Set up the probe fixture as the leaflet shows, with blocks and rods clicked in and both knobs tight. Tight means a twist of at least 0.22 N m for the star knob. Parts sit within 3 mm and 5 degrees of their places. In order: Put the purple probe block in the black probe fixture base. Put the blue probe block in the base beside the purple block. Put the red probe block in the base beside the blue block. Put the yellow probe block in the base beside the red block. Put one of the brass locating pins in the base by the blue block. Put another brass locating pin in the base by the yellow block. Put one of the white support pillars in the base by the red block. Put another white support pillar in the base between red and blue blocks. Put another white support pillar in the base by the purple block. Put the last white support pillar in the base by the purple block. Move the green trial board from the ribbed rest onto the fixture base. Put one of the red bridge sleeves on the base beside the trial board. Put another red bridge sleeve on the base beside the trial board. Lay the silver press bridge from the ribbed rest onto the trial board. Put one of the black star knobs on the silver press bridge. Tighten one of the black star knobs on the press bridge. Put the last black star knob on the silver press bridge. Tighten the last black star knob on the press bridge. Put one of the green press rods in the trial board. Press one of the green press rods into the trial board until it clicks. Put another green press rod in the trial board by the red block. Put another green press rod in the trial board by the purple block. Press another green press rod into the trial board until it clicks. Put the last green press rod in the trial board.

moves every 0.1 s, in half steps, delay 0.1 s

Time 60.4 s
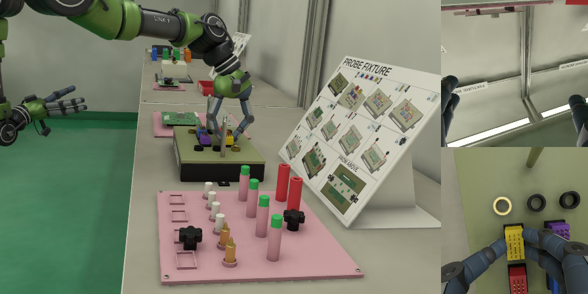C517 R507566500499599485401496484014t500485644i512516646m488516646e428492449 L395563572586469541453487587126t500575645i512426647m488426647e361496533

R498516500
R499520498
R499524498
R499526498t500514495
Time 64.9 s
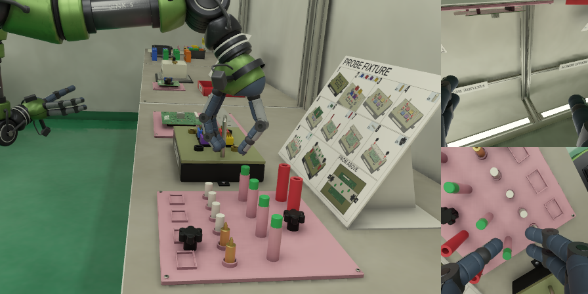C517 R506555429496600498409497541026t500477645i512521646m488521647e406499425 L395563572586469541453486587126t500575645i512426647m488426647e361497533

R496540370501528494500
R495540375501524496500
R497534392501518496500
R497526417500512498500
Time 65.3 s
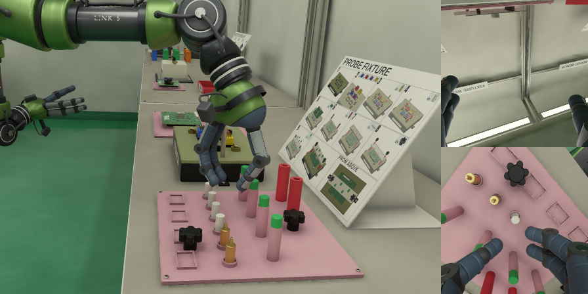C517 R505562407498600501416498555026t500477645i512521646m488521647e406499424 L395563572586469541453486587126t500575645i512426647m488426647e361497533

R499516446499508498500
R498508473
R498502489
hold
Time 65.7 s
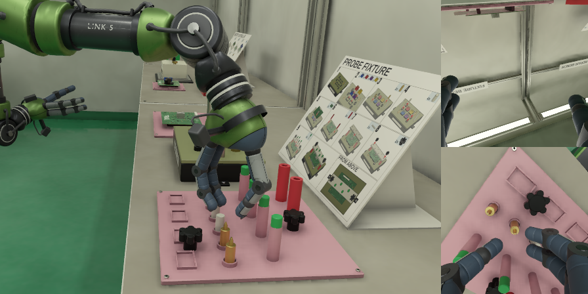C517 R505565398499600501419499559026t500477645i512521646m488521647e407499423 L395563572586469541453486587126t500575645i512426647m488426647e361497533

R498498500500500500500
hold
hold
R500512500t500503500i500497500m500496500
R500526502t500504500i500496500
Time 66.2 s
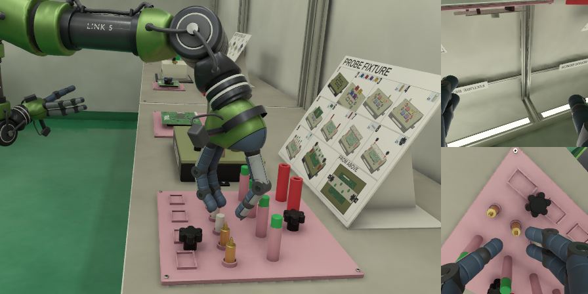C517 R505565398499600501419499559025t500478645i512521646m488520647e408499423 L395563572586469541453486587126t500575645i512426647m488426647e361497533

R500538502t500504500m500496500
R500542502i500499500
R500540502t500508497i500494498m500493498
R500532500t500502499i500498499m500498499
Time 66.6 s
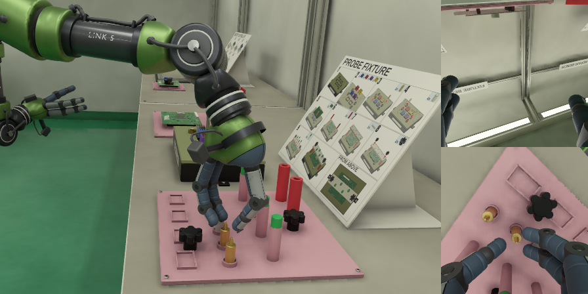C517 R505573398499600501419498559013t500485644i512515645m488514646e409499423 L395563572586469541453486587126t500575645i512426647m488426647e361497533

R500518500t500507498i500494499m500494498
Rt500497502i500502501m500503501
hold
Ri500503501
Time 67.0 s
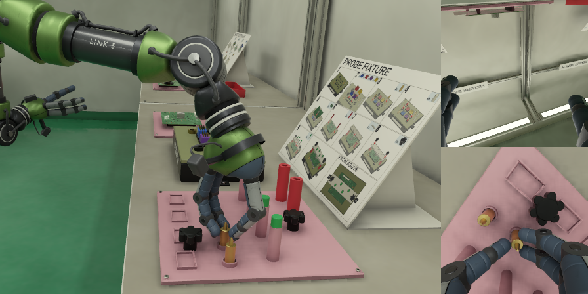C517 R505575398499600501419499559013t500484645i512515646m488515646e409499423 L395563572586469541453486587126t500575645i512426647m488426647e361497533

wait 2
Rt500505500i500496500m500496500
hold
Rt500505500i500496500m500495500
Rt500505500i500496500m500495500
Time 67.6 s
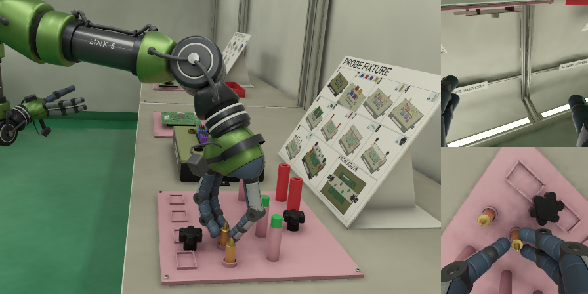C517 R505575398499600501419499559008t500487645i512513646m488512646e409499423 L395563572586469541453486587126t500575645i512426647m488426647e361497533

Rt500505500i500496500m500495500
Rt500499500i500501500m500495500
Rt500503498i500498499m500499499
Rt500504498m500499499
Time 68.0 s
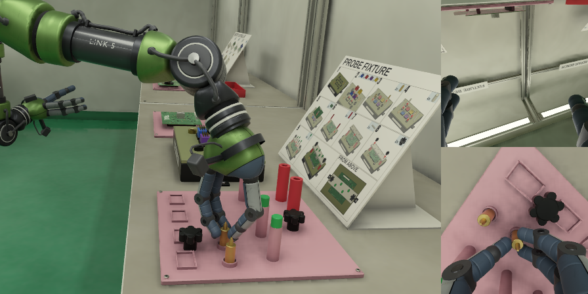C517 R505575398499600501419499559005t500488646i512512647m488509647e409499423 L395563572586469541453486587126t500575645i512426647m488426647e361497533

R500492502t500505498i500497499
R499476504t500504499m500498499
R496456518t500503499
R493442537
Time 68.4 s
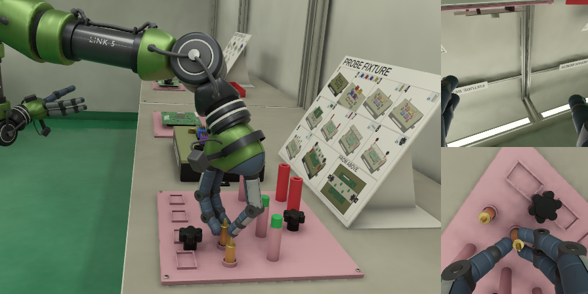C517 R505571399499600501419499559004t500490645i512512647m488510647e408499423 L395563572586469541453486587126t500575645i512426647m488426647e361497533

R488440567
R483448595
R481458615
R478466626
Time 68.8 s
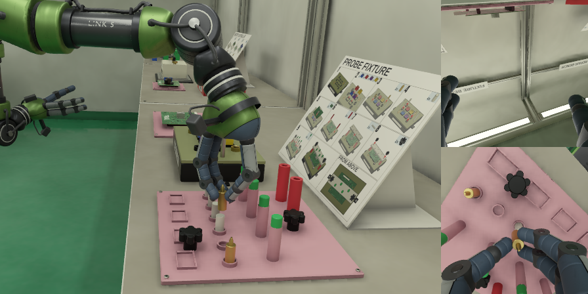C517 R503562413499600500419499559004t500490645i512512647m488510646e403499425 L395563572586469541453486587126t500575645i512426647m488426647e361497533

R478470633
R478474635
R478474637
R478474637
